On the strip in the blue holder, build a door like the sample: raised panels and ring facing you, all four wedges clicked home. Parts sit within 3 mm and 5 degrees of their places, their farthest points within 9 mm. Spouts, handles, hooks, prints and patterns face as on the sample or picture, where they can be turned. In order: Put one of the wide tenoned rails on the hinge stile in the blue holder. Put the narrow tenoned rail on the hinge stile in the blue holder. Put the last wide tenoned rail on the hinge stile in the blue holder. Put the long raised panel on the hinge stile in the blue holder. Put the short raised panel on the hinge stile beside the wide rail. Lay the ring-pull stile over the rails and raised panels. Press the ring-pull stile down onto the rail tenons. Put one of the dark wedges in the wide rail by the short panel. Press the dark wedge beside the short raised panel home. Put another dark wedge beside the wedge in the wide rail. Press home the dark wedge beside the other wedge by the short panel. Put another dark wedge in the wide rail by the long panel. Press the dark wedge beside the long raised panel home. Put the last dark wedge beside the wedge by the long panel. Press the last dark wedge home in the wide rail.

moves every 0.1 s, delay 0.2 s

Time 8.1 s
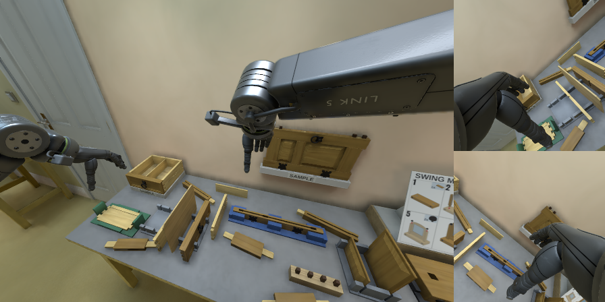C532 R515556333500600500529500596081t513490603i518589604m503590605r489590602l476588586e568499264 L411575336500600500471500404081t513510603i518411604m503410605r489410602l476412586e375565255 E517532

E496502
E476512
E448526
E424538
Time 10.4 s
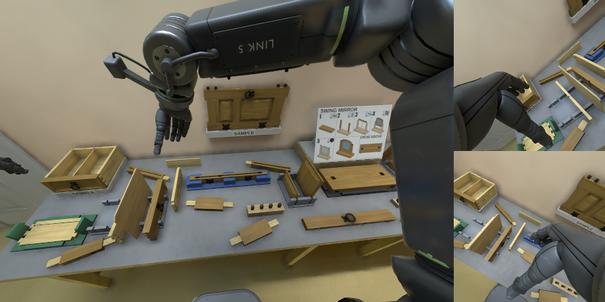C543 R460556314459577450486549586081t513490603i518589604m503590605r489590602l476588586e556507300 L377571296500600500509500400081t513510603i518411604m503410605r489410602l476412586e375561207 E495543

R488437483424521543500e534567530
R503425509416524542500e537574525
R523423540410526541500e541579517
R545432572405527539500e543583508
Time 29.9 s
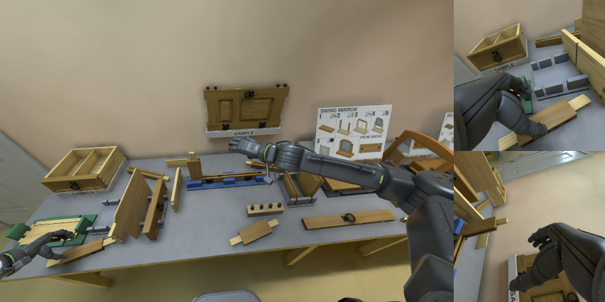C543 R517598356480577560414457527071t513498605i518581605m503581605r489581602l477580590e611568288 L356659291532594513539500408057t513496605i518426605m503426605r490425602l477424591e391599204 E495543

R552495495482507514500 L500504499
R552500495482507515500 L501500499
R552504496482507515500
R551507496482508515500
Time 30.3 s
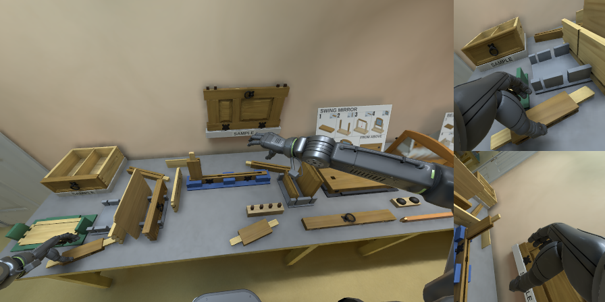C543 R531596354473584547423452541071t513498605i518581605m503581605r489581602l477580590e618561279 L356663291531594513539500408057t513496605i518426605m503426605r490425602l477424591e391601206 E495543

R551507496482508514500
R551508495482507514500
R551507494482506514500
R551507494482506515500
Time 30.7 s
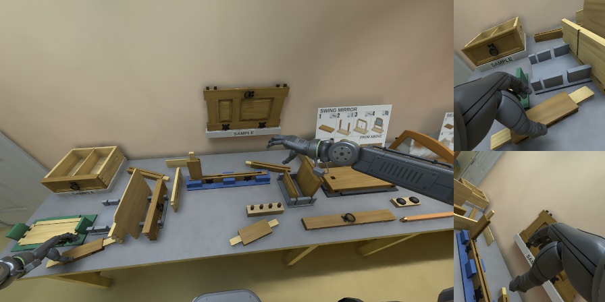C543 R549599352462587531436451559071t513498605i518581605m503581605r489581602l477580590e624558269 L356663291531594513539500408057t513496605i518426605m503426605r490425602l477424591e391601206 E495543

R551507495482507515500
R548507495484506514500
R533505496489504510500
R517502497494502505500
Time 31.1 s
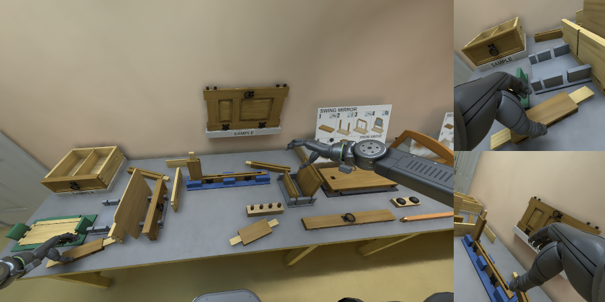C543 R567602350448584515450456575071t513498605i518581605m503581605r489581602l477580590e626558260 L356663291531594513539500408057t513496605i518426605m503426605r490425602l477424591e391601206 E495543

R505500498
hold
hold
hold
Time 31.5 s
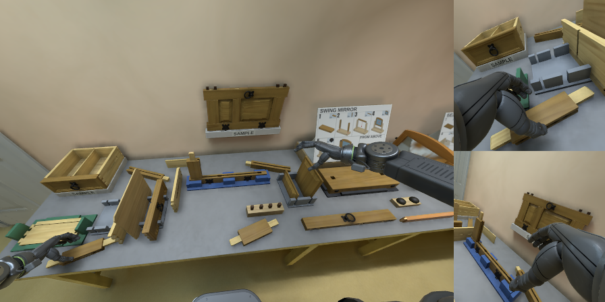C543 R572602350444582511454458578071t513498605i518581605m503581605r489581602l477580590e627558259 L356663291531594513539500408057t513496605i518426605m503426605r490425602l477424591e391601206 E495543

hold
R500500499 L500499499
R499500499 L500499498
hold
R499500498
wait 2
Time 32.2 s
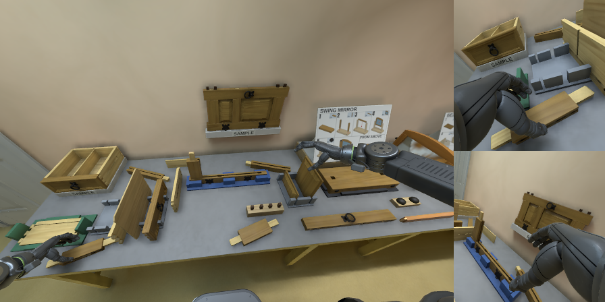C543 R571602350444582511454458578071t513498605i518581605m503581605r489581602l477580590e627558259 L356663291531594513539500408057t513496605i518426605m503426605r490425602l477424591e391601206 E495543

hold
L502507498
L503514496
L503518496
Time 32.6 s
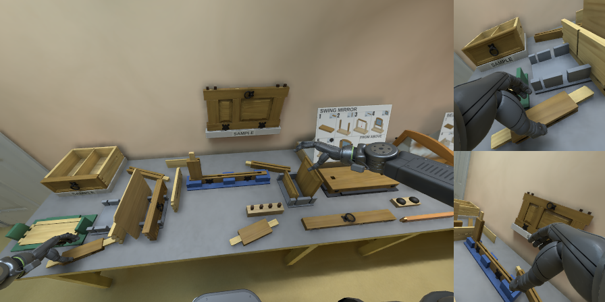C543 R571602350444582511454458578071t513498605i518581605m503581605r489581602l477580590e627558259 L356663291531594513539500408057t513496605i518426605m503426605r490425602l477424591e391601206 E495543

L501517497
L500513499
L500511499
L500509499
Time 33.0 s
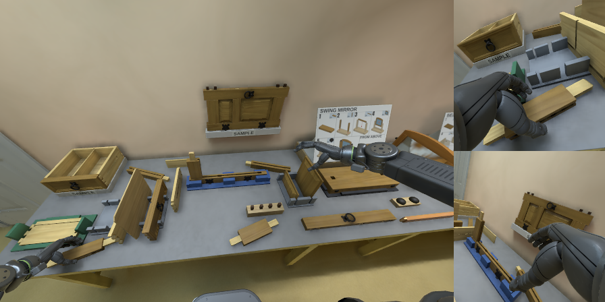C543 R571602350444582511454458578071t513498605i518581605m503581605r489581602l477580590e627558259 L357669290531594513539500408057t513496605i518426605m503426605r490425602l477424591e393604207 E495543

L500508499
L500508499
L500508499t500498500i500502500m500503500r500503500l500505501
L499506501t500492500i500508500m500508500r500508500l500511501
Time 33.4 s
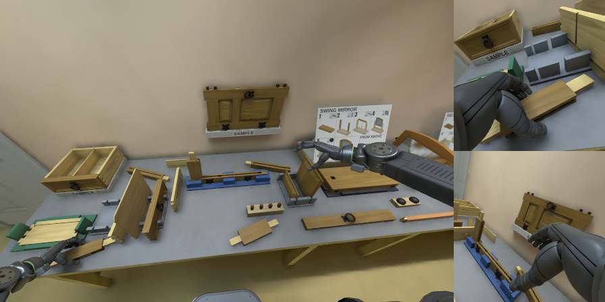C543 R571602349444582511454458578071t513498605i518581605m503581605r489581602l477580590e627558259 L357672290531594513539500408057t513496605i518426605m503426605r490425602l477424591e394606209 E495543

L499503502t500489500i500511500m500512500r500512500l500513501
L499501503t500489500i500511500m500511500r500511500l500504500
L499500502t500497500i500505500m500505500r500505500l500503500
Lt500498500m500501500r500505500l500504500
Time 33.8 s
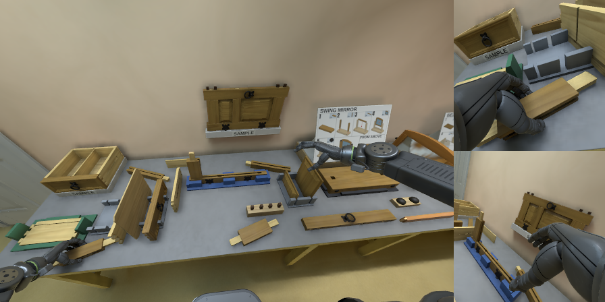C543 R571602349444582511454458578071t513498605i518581605m503581605r489581602l477580590e627558259 L356674291531594513539500408039t513488605i518435606m503436606r490436602l477436592e394606210 E495543

Lt501487498i500505499m500502499r500501500
Lt501477495i500509498m500504498r500502500
Lt501475494i500511498m500505499r500503499
L500499500t501475493i500514497m500508498
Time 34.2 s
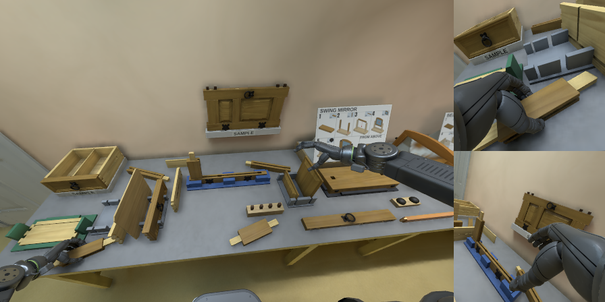C543 R571602349444582511454458578071t513498605i518581605m503581605r489581602l477580590e627558259 L356674291531594513539500408037t513486605i518437605m503437605r489437603l477439592e394606211 E495543

Lt501476494i499515497
Lt500477494
hold
L500492499
L500480499
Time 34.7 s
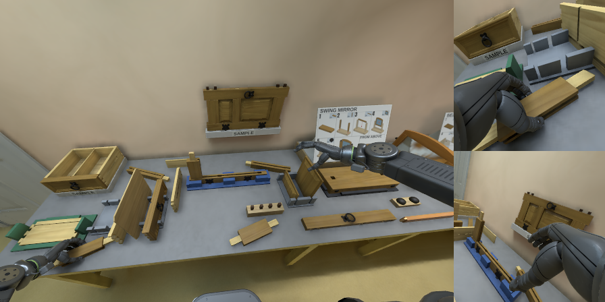C543 R571602349444582511454458578071t513498605i518581605m503581605r489581602l477580590e627558259 L356674291531594513539500408035t514485604i517436605m503438605r489438602l477439592e394606211 E495543

L500464499
L500453499500500499500
L500444499e486472480
L500437499t499477494e485469481
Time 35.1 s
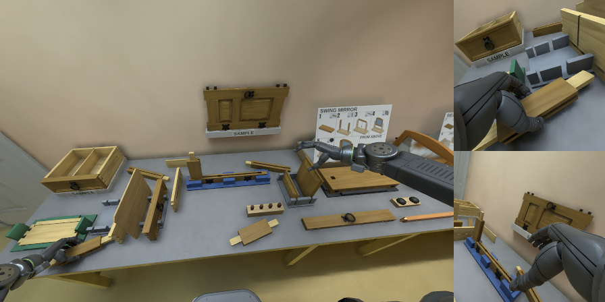C543 R571602349444582511454458578071t513498605i518581605m503581605r489581602l477580590e627558259 L356669291531594513539500408035t514485604i517436605m503438605r489438602l477439592e393604208 E495543

L500433499
L500431499
L502431500501500500500
L504431502501501501500t498478495i501514497m500506499
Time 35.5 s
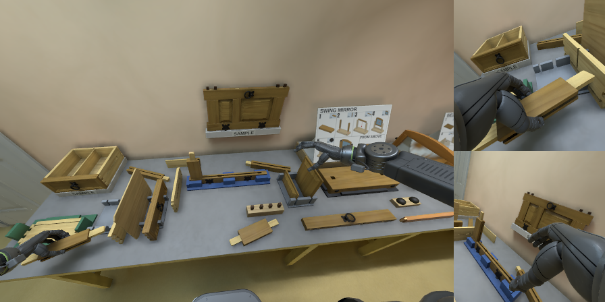C543 R571602349444582511454458578071t513498605i518581605m503581605r489581602l477580590e627558259 L356645291532594513539500408035t514485604i517436605m503438605r489438602l477439592e387592200 E495543

L512434506502504503500
L522439512504507507500
L534450519507510510500e496490499
L543464524508512513500t499479495i500513498l501501500
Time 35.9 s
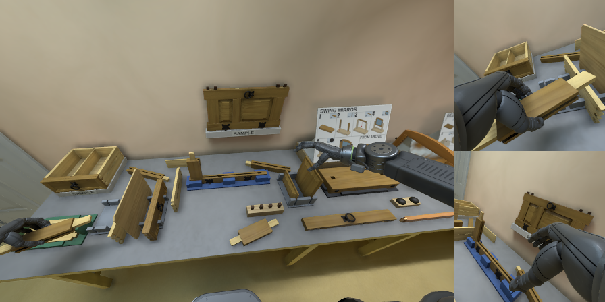C543 R571602350444582511454458578071t513498605i518581605m503581605r489581602l477580590e627558259 L357625292530594514538501408035t513485604i518436605m503438605r489438602l477438592e386587198 E495543

L548478527509514514500
L550488528510515515500i499512498
L551495529510516515500t499480495
L552498529510516516500
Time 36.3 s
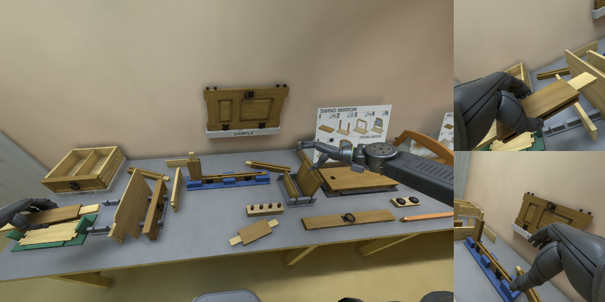C543 R571603350444582511454458578071t513498605i518581605m503581605r489581602l477580590e627558259 L372611301517597519522515404036t512486604i518437606m503438605r489438602l477438592e384585199 E495543

L552499529510515516500t499481496i500511498m501505499r501502500l500501500
L551499529511515516500t500480496e489495521
L551500528511515515500i500512498
L551500528510516515500r500503499
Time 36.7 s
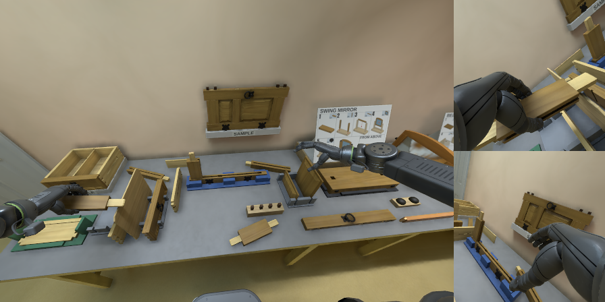C543 R571603349444582511454458578071t513498605i518581605m503581605r489581602l477580590e627558259 L389610312502596528501528404036t512486604i517437606m503438605r490437602l477438592e381584205 E495543

L551500528510516515500
L550500529510516516500
L550500529510515516500e497509543
L549501528510515516500e505522543
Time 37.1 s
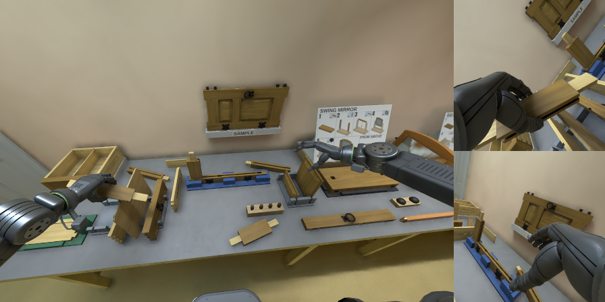C543 R571602349444582511454458578071t513498605i518581605m503581605r489581602l477580590e627558259 L406610323491591539477537410036t512486604i517437606m504438605r490437602l477438592e377582216 E495543

L550500528510515516500
L551500529510516516500
L551500530510516516500
L551500530510516516500
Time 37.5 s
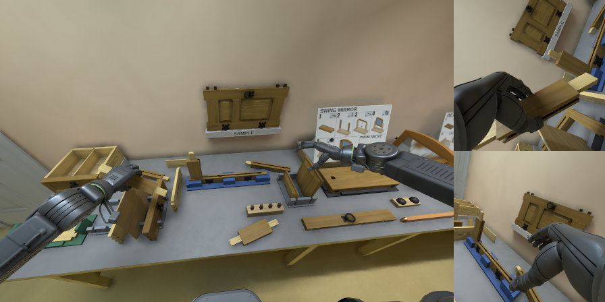C543 R571602349444582511454458578071t513498605i518581605m503581605r489581602l477580590e627558259 L422610333482584552455540420036t512486604i517437606m504438605r490437602l477438592e380591231 E495543

L551501530510516516500
L551501529510516516500t501481496i500511497r500502500
L551501529510516516500
L550501529510516516500
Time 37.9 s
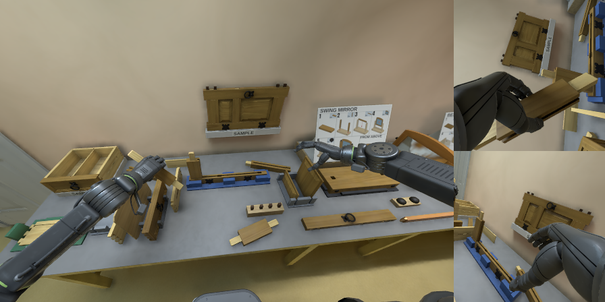C543 R571602349444582511454458578071t513498605i518581605m503581605r489581602l477580590e627558258 L439610344477573564435537434036t512486604i517437606m504438605r490437602l477438592e388601245 E495543

L550501529510516516500t501478495i500512497
L549501529510516516500t501476494i500513497m500506498r500503499
L549501529510515516500
L549501529510515516500t501476494
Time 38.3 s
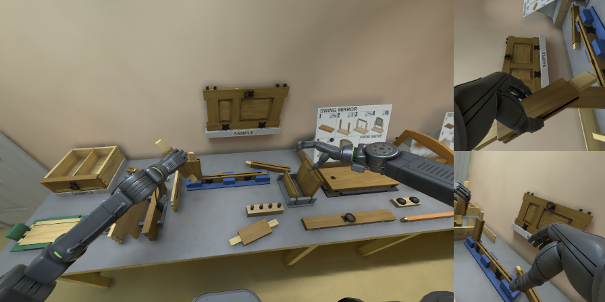C543 R571602349444582511454458578071t513498605i518581605m503581605r489581602l477580590e626558258 L454610353477562575420531449036t512486604i518437605m504438605r490437602l477438592e395605255 E495543

L549501529510515517500i499514497
L549501529510516517500
L548503529510516517500
L548508529509516516500
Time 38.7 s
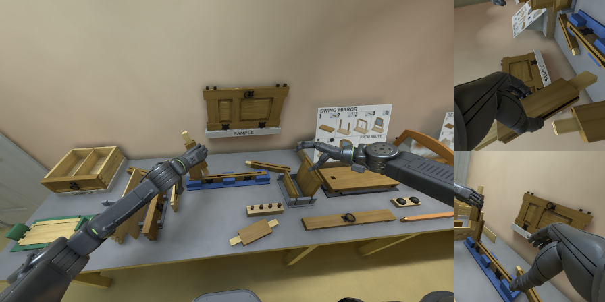C543 R571602349444582511454458578071t513498605i518581605m503581605r489581602l477580590e626558258 L470610363480549585408519467035t513486604i518437605m504438605r489438602l477438592e404605269 E495543

L539522524508513513500
L526541516505509509500
L512551507
L504550502
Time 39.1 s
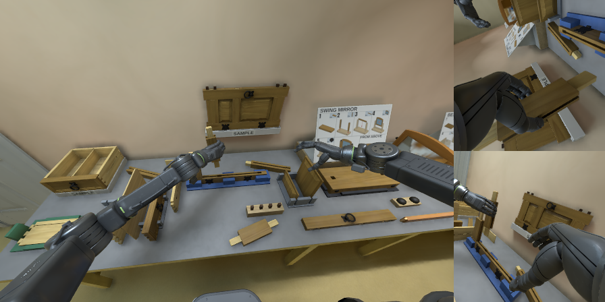C543 R571603349444582511454458578071t513498605i518581605m503581605r489581602l477580590e626558258 L487614374488536593401503487035t513486604i517437605m504438605r489438602l477438592e416602281 E495543

L501537499
L500521498
hold
L499502499
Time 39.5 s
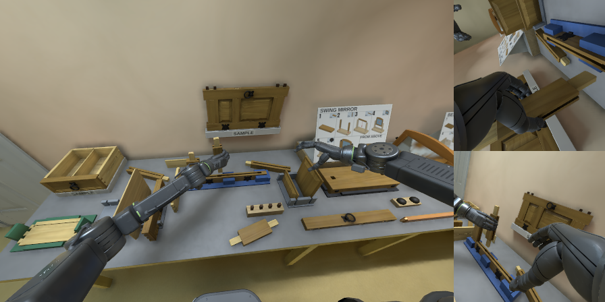C543 R571602349444582511454458578071t513498605i518581605m503581605r489581602l477580590e626558258 L490628376490534593401501489035t513486604i517437605m504438605r489438602l477438592e420606279 E495543

hold
R499499499
hold
hold
L498499499
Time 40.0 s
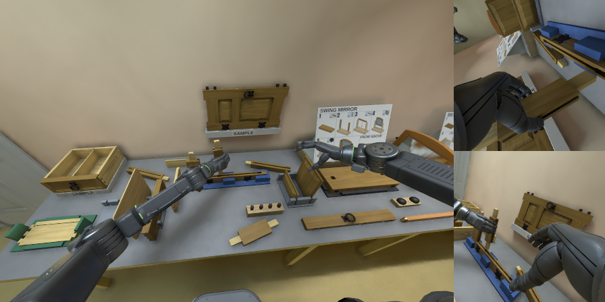C543 R571602349444582511454458578071t513498605i518581605m503581605r489581602l477580590e626558258 L490631376490534593401500489035t513486604i517437605m504438605r489438602l477438592e421607279 E495543

hold
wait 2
L499502498501502502500
L499505497501504504500
L499507497501505504500
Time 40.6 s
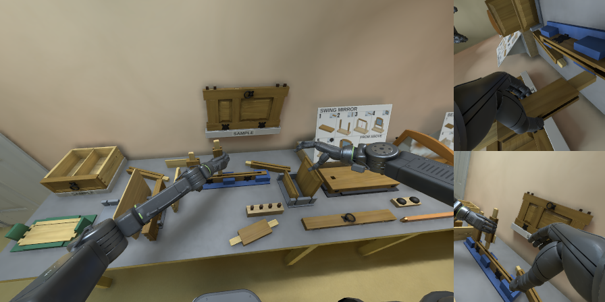C543 R571602349444582511454458578071t513498605i518581605m503581605r489581602l477580590e626558258 L490631376490534593401500489035t513486604i517437605m504438605r489438602l477438592e420607279 E495543

L499506497501504503500
L499505498
L499504498
L499505499
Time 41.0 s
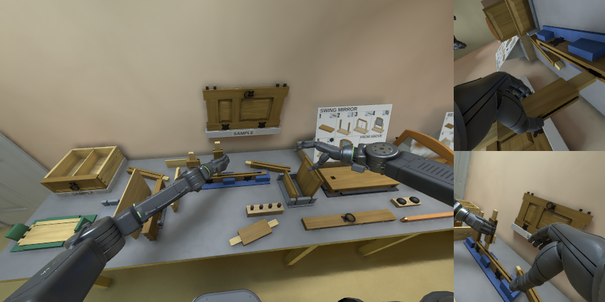C543 R571602349444582511454458578071t513498605i518581605m503581605r489581602l477580590e626558258 L490633375493533594400496494035t513486604i517437605m504438605r489438602l477438592e419606279 E495543

L499505499
L499506499
L499505499
hold
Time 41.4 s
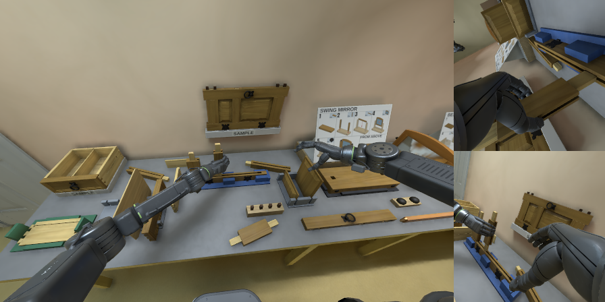C543 R571602349444582511454458578071t513498605i518581605m503581605r489581602l477580590e626558258 L489635375493533594400496494035t513486604i517437605m504438605r489438602l477438592e420606279 E495543

hold
hold
L498506500
L498508500500500500500
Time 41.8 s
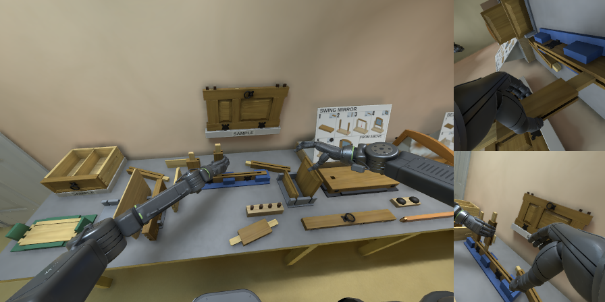C543 R571602349444582511454458578071t513498605i518581605m503581605r489581602l477580590e626558259 L490636376494532594400496495035t512485604i517437605m503439605r489438602l477438592e420607279 E495543

L498511500
L498513500500500500500
L498516500t505478495i501514497m500505499r501502500l501501499
L498518500
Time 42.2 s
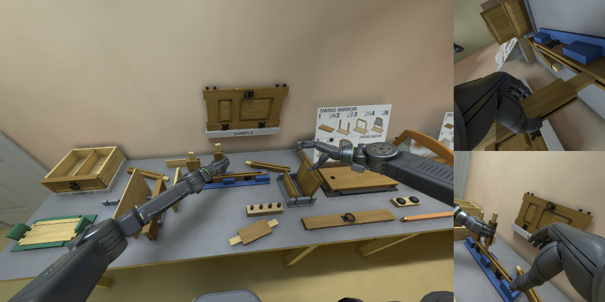C543 R571602349444582511454458578071t513498605i518581605m503581605r489581602l477580590e626558259 L490636376494532595400496495035t510485604i516437605m503438605r489438602l476438592e421607279 E495543

L498518499
L498517499t509478495r500502500l501503500
L497518499
L497518499
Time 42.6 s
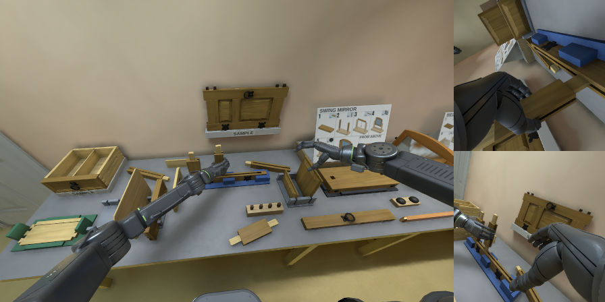C543 R571602350444582511454458578071t513498605i518581605m503581605r489581602l477580590e626558259 L490640376494531595400497495035t508485604i517437605m503438605r490438602l477437591e423609278 E495543

L497518499
L498518500t510478495l500502500
L498518500
L498517499
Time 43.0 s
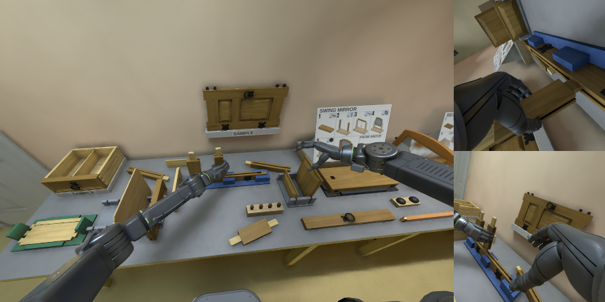C543 R571602350444582511454458578071t513498605i518581605m503581605r489581602l477580590e626558259 L490644376494531595400497495035t509486604i517437605m503438605r490438602l477438592e424610278 E495543

L498514499
hold
hold
Lt510477495i501513497r499501500l501503500
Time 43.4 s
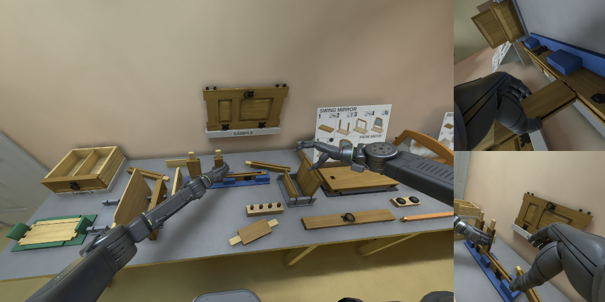C543 R571602350444582511454458578071t513498605i518581605m503581605r489581602l477580590e626558259 L490647376494531595400496495035t510486604i517437605m503439605r490438602l476438592e426612277 E495543

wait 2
L498502499500500500500t505488499i500507499m500502500r500501500l500501500
L499498499501501500500t499500500i499500500m500499500r501500500l500499500
L499497499t499501500i500499500r501499500
Lt499501500i500498500m500498500r500498500l500498500
L499497499500500500500t500501500i500498500m500498500r500497500l500497500
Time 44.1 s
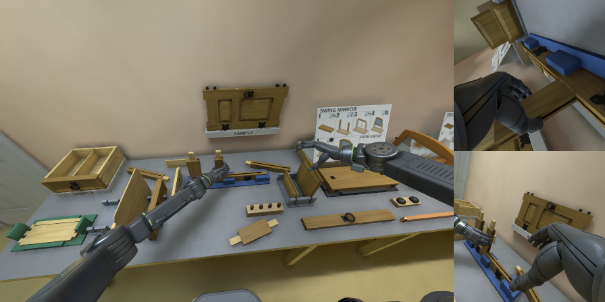C543 R571602350444582511454458578071t513498605i518581605m503581605r489581602l477580590e626558259 L490648376494531595400496495037t511487604i517437605m503438605r489438602l476438592e426612277 E495543

L499498498t500502500i500497500m500497500r500496500l500496500
L500497494t501508500i500492500m500491500r500491500l501489500
L500495488t501507500i501493500r500492500
L501489475t501504500m501494500r500494500l501494500
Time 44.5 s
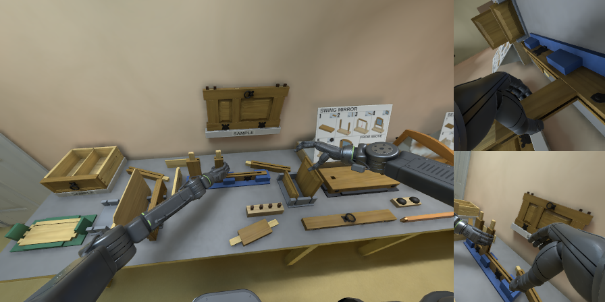C543 R571602349444582511454458578071t513498605i518581605m503581605r489581602l477580590e626558258 L490647376495531595400496496043t511489604i517433605m503435605r490434602l476434592e425611276 E495543

L502483464t501500500l501498500
L502485469
L501491481
hold
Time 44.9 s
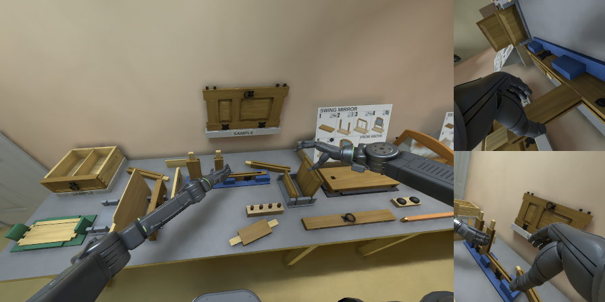C543 R571602349444582511454458578071t513498605i518581605m503581605r489581602l477580590e626558258 L491643367495531595400496496054t512495604i518427605m503428605r489427602l477425592e420614270 E495543

hold
hold
hold
B500498500
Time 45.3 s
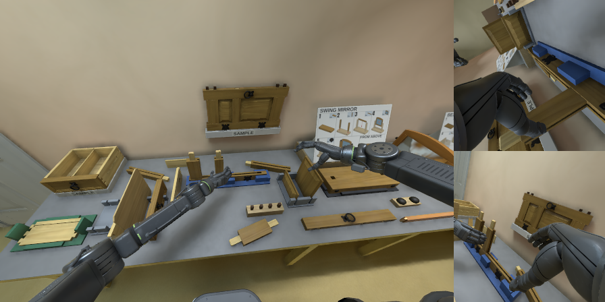C543 R571602349444582511454458578071t513498605i518581605m503581605r489581602l477580590e626558258 L491642365495531595400496496054t512494604i518427605m503428605r489427602l477426592e420615269 E495543

B500492500
B500482500
B501472500
B501464501
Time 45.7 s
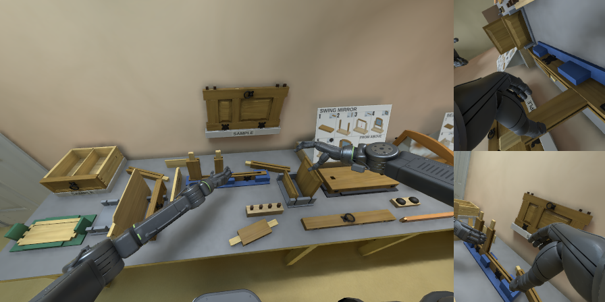C543 R572602349444582511453458578071t513498605i518581605m503581605r489581602l477580590e629558259 L491642365495531595400496496054t512494604i518427605m503428605r489427602l477426592e423615269 E495543

B501457501
B501451501
B501446500
B501442501
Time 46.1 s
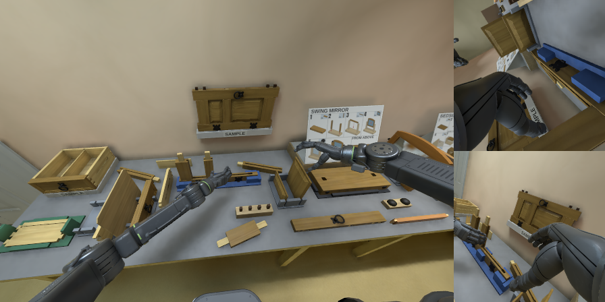C543 R571602349444582511454458578071t513498605i518581605m503581605r489581602l477580590e630558259 L491642365495531595400496496054t512494604i518427605m503428605r489427602l477426592e423615269 E495543

B501440501
B501440501
B501441500
B501444501
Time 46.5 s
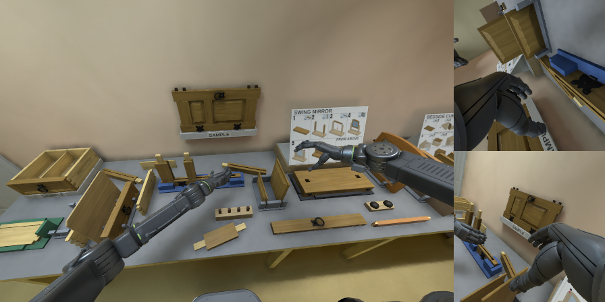C543 R571602349444582511454458578071t513498605i518581605m503581605r489581602l477580590e629558259 L491642365495531595400496496054t512494604i518427605m503428605r489427602l477426592e423615269 E495543

B501448501
B500454501
B500461500
B501469500
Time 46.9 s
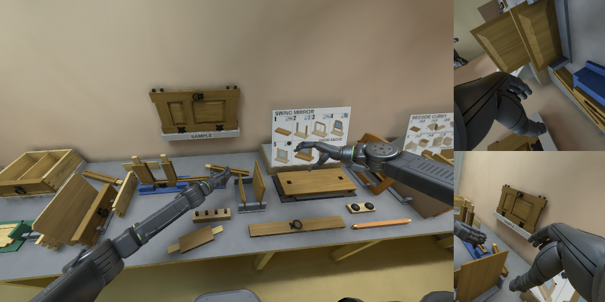C543 R571603349444582511454458578071t513498605i518581605m503581605r489581602l477580590e626558258 L490642365495531595400496496054t512494604i518427605m503428605r489427602l477426592e419615269 E495543

B501477500
B500486500
hold
hold
